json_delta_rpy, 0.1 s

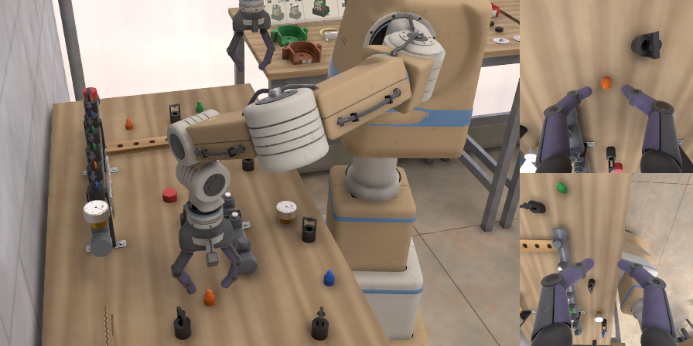R 289 -268 181, 0 0 -100, -96 -27 0, 35, tips 0 -27 146, 0 25 146. L 344 374 47, 0 0 -100, 96 27 0, 44, tips 0 31 146, 0 -30 146. Base. Camera 239 1190 840, 2 -83 -56, -100 -2 1

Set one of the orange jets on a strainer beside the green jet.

{"left": {"position": {"x": 0.1, "y": -0.7, "z": 0.1}}}
